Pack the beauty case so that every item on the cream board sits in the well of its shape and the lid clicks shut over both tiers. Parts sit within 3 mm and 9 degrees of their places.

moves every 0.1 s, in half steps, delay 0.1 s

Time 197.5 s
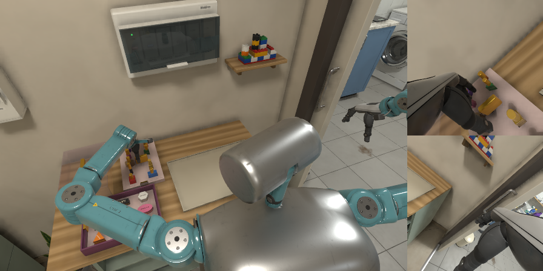C542 R639643413500600500482500598096t515488623i521606624m504606625e671643344 L418686432500600500533500405063t515501625i519404626m504442610e408637338

Lm502480500
Lm501492499
hold
L500504500t500496501i500508501m500505500
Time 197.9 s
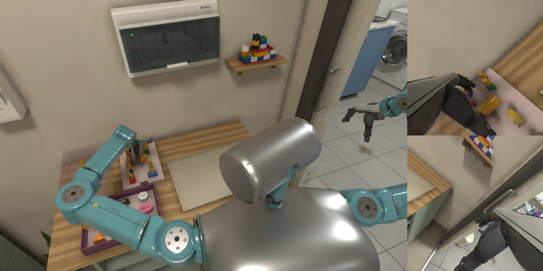C542 R639643413500600500482500598096t515488623i521606624m504606625e671643344 L418686432500600500533500405096t515511623i524395624m507397625e408637338

L500516500t500490501i500513501m500512500
L501528503t500486501i500514501m500512500
L501538503t500487500i500512500m500512500
L500540500t500489500i500512500m500512500
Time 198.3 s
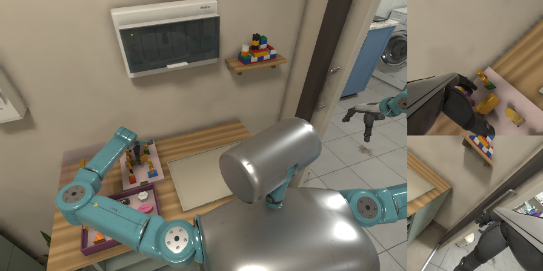C542 R639643413500600500482500598096t515488623i521606624m504606625e671643344 L418689432500600500533500405080t515502624i524407625m507406625e408638338

L500534500t500488500i500511500m500512500
L500522500t500488500i500512500m500512500
L500512500t500489500i500512500m500512500
Lt500490500i500505500m500507500
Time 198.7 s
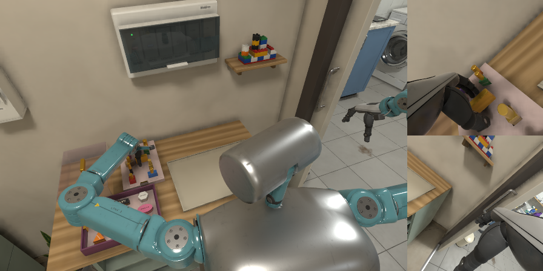C542 R639643413500600500482500598096t515488623i521606624m504606625e671643344 L418696432500600500533500405050t515487624i524422626m507421625e408640338

L500500500t500492500i500504500m500505500
Lt500497500m500503500
Lt500501500m500501500
Lt500501500i500501500m500501500
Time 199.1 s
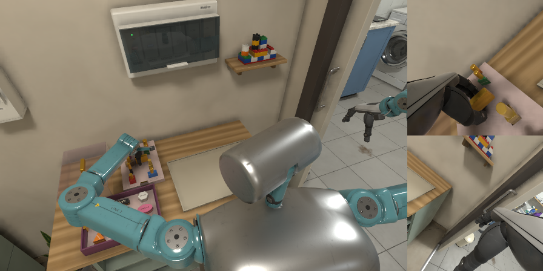C542 R639643413500600500482500598096t515488623i521606624m504606625e671643344 L418696432500600500533500406032t515477625i524430626m507430625e408640338

Lt500495500i500506500m500505500
hold
Lt500494500i500506500m500505500
Lt500495500i500506500m500505500
Lt500495500i500506500m500505500
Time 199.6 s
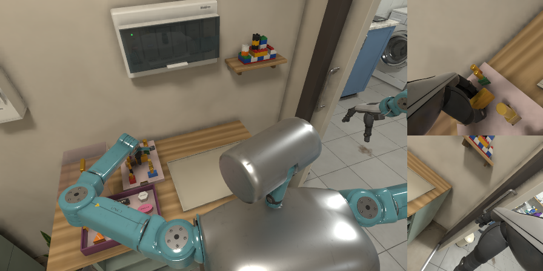C542 R639643413500600500482500598096t515488623i521606624m504606625e671643344 L418696432500600500533500405022t515473625i524436626m507435625e408640338

Lt500495500i500506500m500505500
Lt500495500m500505500
Lt500495500i500501499m500505500
Lt500497499i499504499m500501499
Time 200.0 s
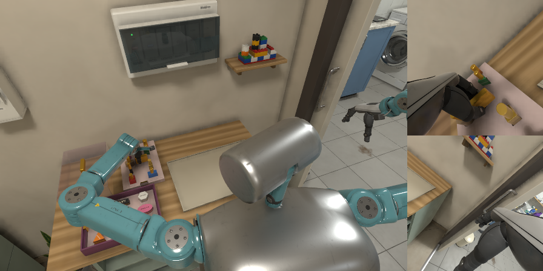C542 R639643413500600500482500598096t515488623i521606624m504606625e671643344 L418696432500600500533500406012t515468625i524441626m507441626e408640338

Lt501490496i499508497m499504497
Lt501483494i498512497m499508496
Lt502480493i498512496m499509496
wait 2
L500496500
L500494500
L500488500
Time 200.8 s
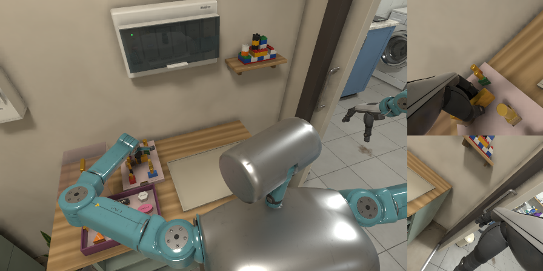C542 R639643413500600500482500598096t515488623i521606624m504606625e671643344 L418696432500600499533499406009t515466624i525443626m506442625e408640338

L500480500
L502468501
L500460500
L500442500
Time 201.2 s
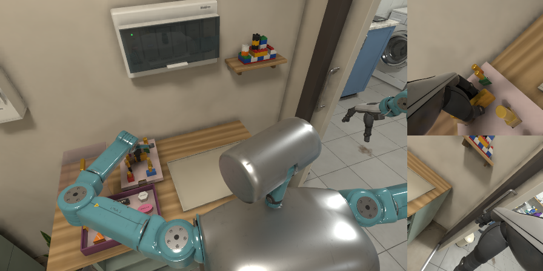C542 R639643413500600500482500598096t515488623i521606624m504606625e671643344 L418692432500600500533500406009t515466624i525443626m506442625e408640338

L499426497500502500500
L500420485500512500500e497474483
L500424470500520500500e491474465
L498438455500528500500e487490455
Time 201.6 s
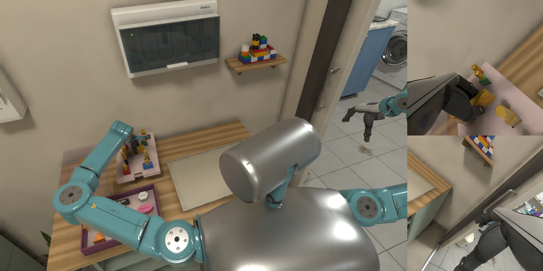C542 R639643413500600500482500598096t515488623i521606624m504606625e671643344 L418677430500600500527500404009t515466624i525443626m506442625e407636337

L499458449500532500500e485502450
L499474449500534500500
L499482449500534500500
L499488449500534500500
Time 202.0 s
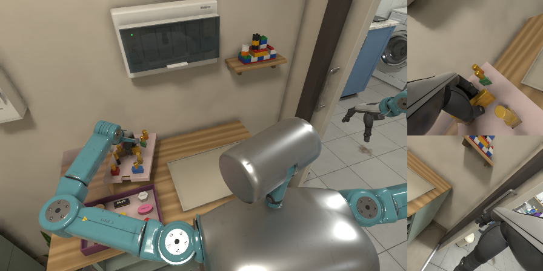C542 R639643413500600500482500598096t515488623i521606624m504606625e671643344 L417669418500600501501501400009t515466624i525443626m506442625e404635324

L500492447498534499500
L500496447498534499500
L497498448500534500500i497512495
L497498448500534500500
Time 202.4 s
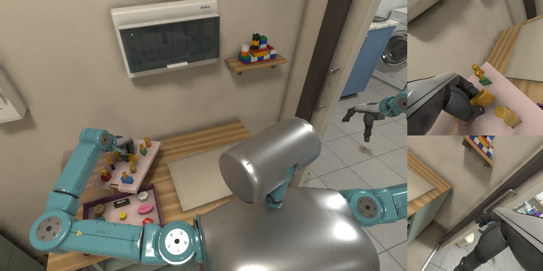C542 R639643413500600500482500598096t515488623i521606624m504606625e671643344 L417668408500600500479500402009t515466624i525443626m506442625e403638317

L499496449498534499500
L499496449498534499500
L499498449500532500500
L500498447500532500500
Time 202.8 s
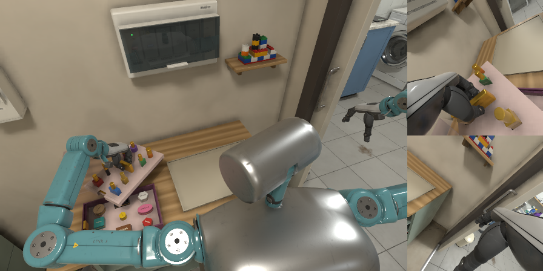C542 R639643413500600500482500598096t515488623i521606624m504606625e671643344 L417668398500600501456500410008t515466624i525444626m506442625e403640309

L500498447498534499500
L497496448498534499500
L497498448500534500500
L499498449500534500500
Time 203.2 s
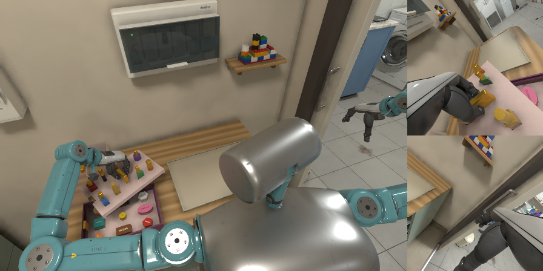C542 R639643413500600500482500598096t515488623i521606624m504606625e671643344 L416668386500600501435501424008t515466624i525444626m506442625e403642303

L499498449497534501500t504480492
L499500449497534501500
L499502449498534499500
L499506449500534500500
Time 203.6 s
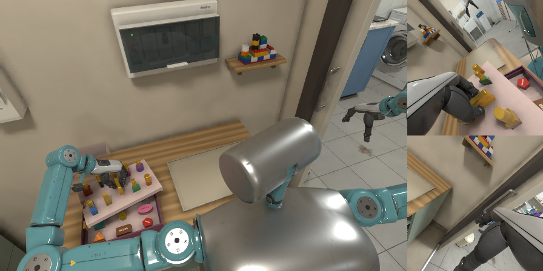C542 R639643413500600500482500598096t515488623i521606624m504606625e671643344 L416669374500600500416500445008t515466624i525444626m506442625e404643298

L497510448500532500500
L498518451498532499500
Re500498500 L500526456498528499500e504514482
L500536471500518500500
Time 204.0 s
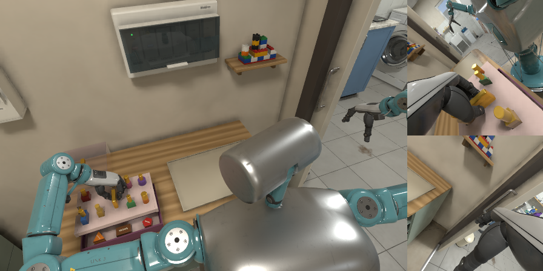C542 R639643413500600500482500598096t515488623i521606624m504606625e671643344 L415672365500600500407500464008t515466624i525444626m506442625e404644294

L500538489
L501528498
L500512500
hold
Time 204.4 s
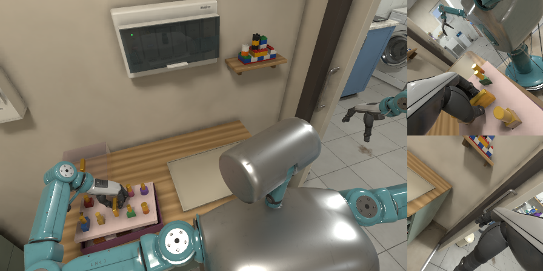C542 R639643413500600500482500598096t515488623i521606624m504606625e671643343 L415680362500600501405500469008t515466624i525444626m506442625e405646291

hold
hold
L502498501499498502500
L500498500497496501500
L501498498497496501500
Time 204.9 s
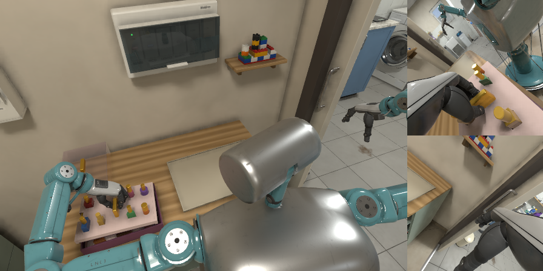C542 R639643413500600500482500598096t515488623i521606624m504606625e671643343 L415680362500600500405500468008t515466624i525444626m506442625e405646291

L501498498499496502500
L501500498499496502500
L501500498497494501500
hold
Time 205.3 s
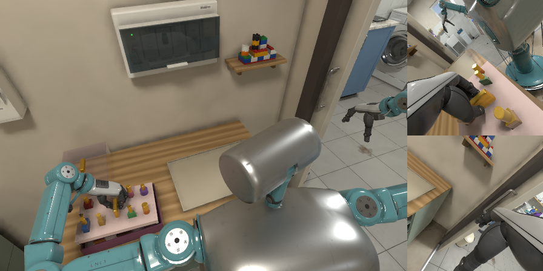C542 R639643413500600500482500598096t515488623i521606624m504606625e671643343 L415680362499600499406498465008t515466624i525444626m506442625e405646290

L500498500500496500500
L500502500
L500506500
L500508500
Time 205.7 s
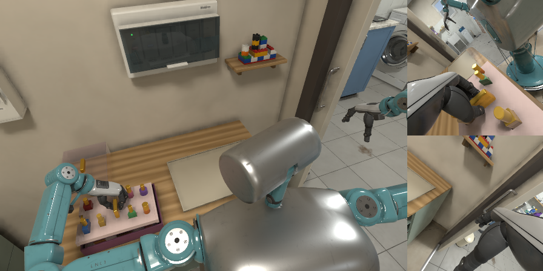C542 R639643413500600500482500598096t515488623i521606624m504606625e671643343 L415681362499600498407498462008t515466624i525444626m506442625e406646290

L502508501
L503506503t505480493i496512495
L504504506
L504502506
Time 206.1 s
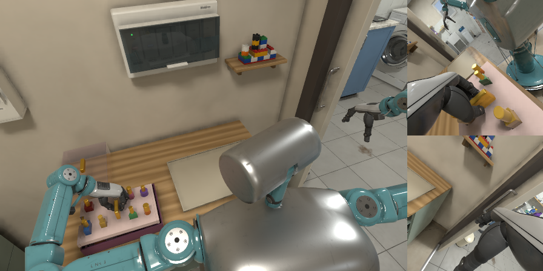C542 R639643413500600500482500598096t515488623i521606624m504606625e671643343 L415683362499600498407498462008t515466624i524444626m506442625e405646290

L504500506
L504498506
L502498505
L502500501503500499500
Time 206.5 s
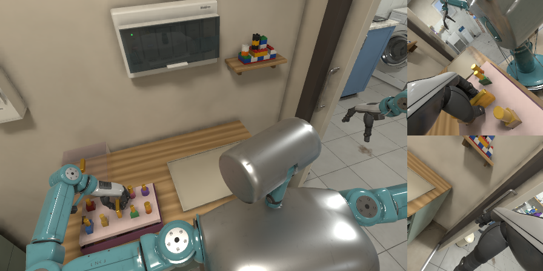C542 R639643413500600500482500598096t515488623i521606624m504606625e671643343 L416684363499600498407498463009t515467624i523444625m506442625e405646291

L502502501504500500500
L501504498504500500500
L501504498504500500500
L501504498505498498500
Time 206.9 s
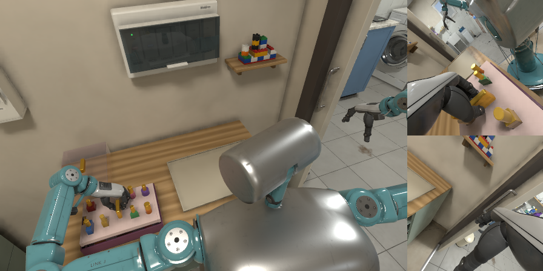C542 R638643413500600500482500598096t515488623i521606624m504606625e671643343 L416684363499600500407499463009t515467624i523444625m506442625e406646290

L501504498505498498500
L501504498504500500500
L499502497504500500500
L499502497
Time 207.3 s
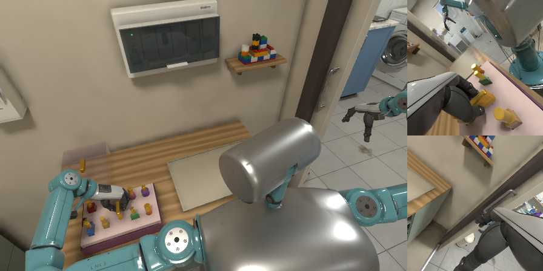C542 R638643413500600500482500598096t515488623i521606624m504606625e671643343 L416686363500600503407501462009t515467624i523444625m506442625e406647288

L499502497
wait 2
L500500500t503484495i499508497m500506497
Lt501495499i500503499m500502499
Lt500501500i500499500m500499500
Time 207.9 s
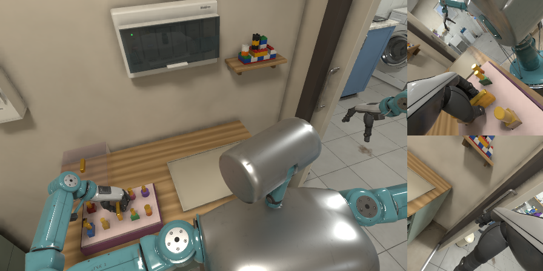C542 R639643413500600500482500598096t515488623i521606624m504606625e671643343 L416687363500600505407502462010t515468624i524443626m506442625e407647287

Lt500501500i499499500m500499500
Lt500501500i499498500m500498500
Lt500502500i500498500m500498500
Lt500505500i500493500m500494500
Lt501509500i500489500m500490500
Lt500506500
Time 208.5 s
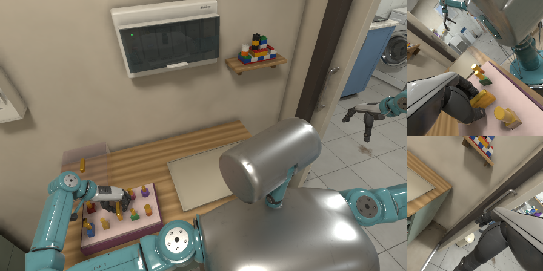C542 R639643413500600500482500598096t515488623i521606624m504606625e671643343 L416687363500600505408502462020t515472625i523437626m506436625e407647287

Lt500503500
hold
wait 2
L498500499
L496494498
